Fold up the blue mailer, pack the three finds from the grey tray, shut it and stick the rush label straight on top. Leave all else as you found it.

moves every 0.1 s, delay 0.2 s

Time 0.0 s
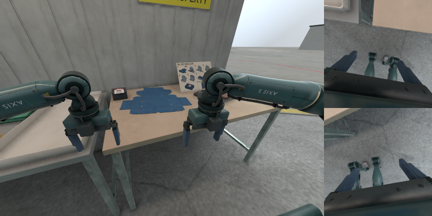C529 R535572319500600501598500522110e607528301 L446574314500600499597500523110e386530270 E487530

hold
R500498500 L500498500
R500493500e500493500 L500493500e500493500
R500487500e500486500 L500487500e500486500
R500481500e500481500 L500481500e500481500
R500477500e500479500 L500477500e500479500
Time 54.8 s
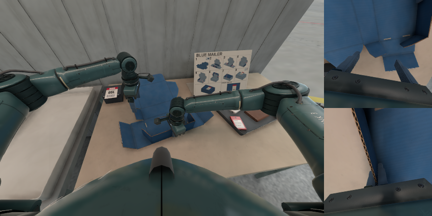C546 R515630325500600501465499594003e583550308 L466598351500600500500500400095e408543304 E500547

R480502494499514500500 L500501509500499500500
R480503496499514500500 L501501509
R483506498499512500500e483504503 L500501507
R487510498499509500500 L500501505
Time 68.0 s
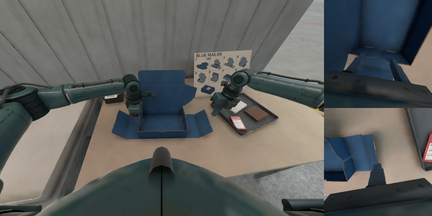C546 R570608343483599499598517507000e620541283 L469615342500600502501502400068e405550302 E500547

hold
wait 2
R499501502
R499502503
hold
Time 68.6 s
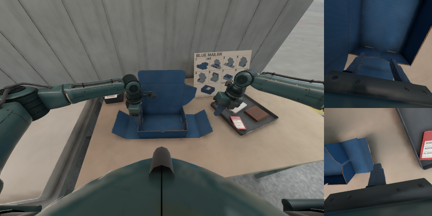C546 R572608344482598500598518503000e621541282 L469615342500600502501502400068e405550302 E500547

hold
R499501501
hold
R501507501
R504518500
R504530500499501501500
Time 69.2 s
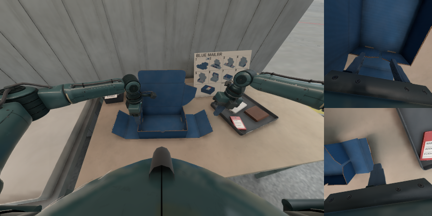C546 R571608344482598500598518503000e620541282 L469615342500600502501502400068e406550302 E500547

R501537499499501502500
R496540500500501503500
R493539501500500503500
R487525500500500505500
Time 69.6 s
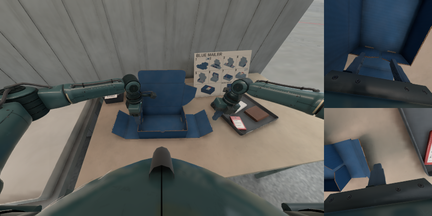C546 R572619343481598499598519502000e620545282 L469615342500600502501502400068e405550302 E500547

R479504500500500508500
R475491501500500509500
R475489501500500509500e499498502
R477487501500500508516
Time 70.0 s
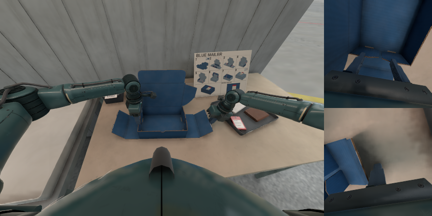C546 R567629343473596499596527502000e618551283 L469615342500600502501502400068e405550302 E500547

R481482501499500505500
R483479501499500503500
R481481501500500503500
R480484501500500502520
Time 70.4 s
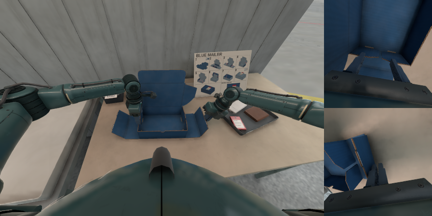C546 R557623343463593499593537502009e617550284 L469615342500600502501502400068e405550302 E500547

R479487501
R479489501500500500530
R480490501502501499500
R480492501504502498529
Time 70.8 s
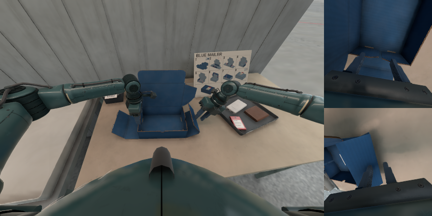C546 R549615343460592499592540502034e616548286 L469615342500600502501502400068e406550302 E500547

R478496501505502497500e494494508
R476500501506503499515e493497508
R474502501507503501500e493501507
R474507500507503500500e492502508
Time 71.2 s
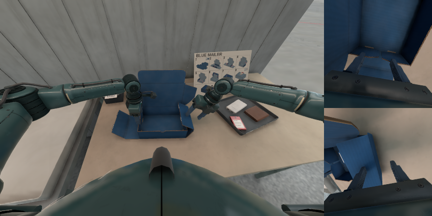C546 R540611342463593505593537502070e613546290 L469615342500600502501502400068e406550302 E500547

R476511501508503498500
R484515501510503493490
R495518501511503488500
R503520501512503485482
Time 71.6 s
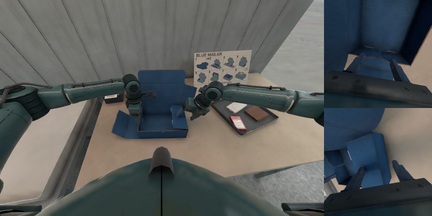C546 R529613342464592517593536502076e610547293 L469615342500600502501502400068e406550302 E500547

R508520501513503484500
R508518502513502484460
R507516502511502485460
R506511502508501489463
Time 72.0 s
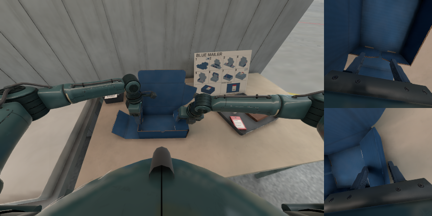C546 R529620342484592536599516503055e605549297 L469615342500600502501502400068e406550302 E500547

hold
R505505502500500497500
R504504502
hold
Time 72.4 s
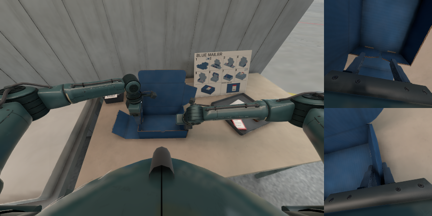C546 R530624342498588548600501503021e600552300 L469615342501600502501502400068e406550302 E500547

hold
hold
R500503502499500500496
R500506502
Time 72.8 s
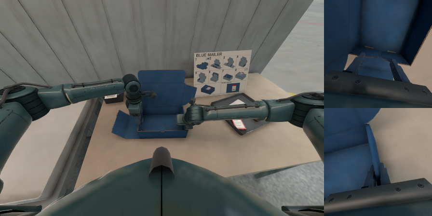C546 R531624342499588548600500503012e600552300 L469615342500600502501502400068e405550303 E500547

R499511502
R499516502
R499520502
R499523501
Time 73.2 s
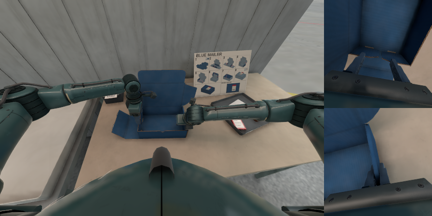C546 R531624342498588548600500503010e600552300 L469615342500600502501502400068e406550303 E500547

R498524501
R498524500
R498524500
R498525500e495508501
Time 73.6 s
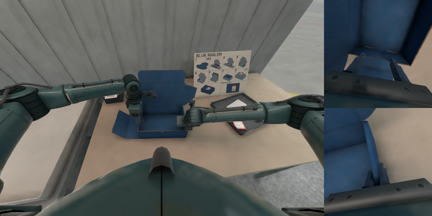C546 R531627343499587549600499503009e600554300 L469615342500600502501502400068e406550303 E500547

hold
hold
hold
hold
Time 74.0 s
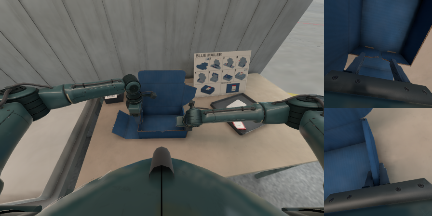C546 R531629343499588548600500503010e599554300 L469615342501600502501502400068e406550303 E500547

R498523501
R498525501
hold
hold
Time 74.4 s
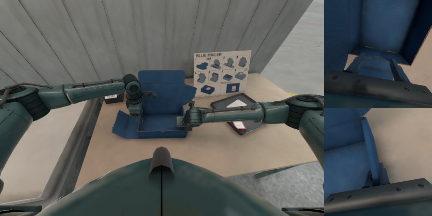C546 R531629343499588547600500502010e599554301 L469615342501600502501502400068e406550303 E500547

R497519501 L494505497497496500460
R497514501499499500500 L488496497497491500460
R498513502500499500500 L481493499497480498460
R498512502 L475492500497470497460
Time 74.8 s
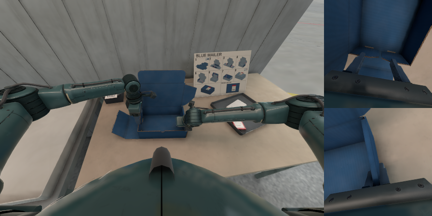C546 R531629343499588547600500503010e599554300 L468615341500600501503501400067e405550303 E500547

L471496499497466497460
L471497499497465497461e477496483
L472497500497465497500e478494483
L472497500497465497500
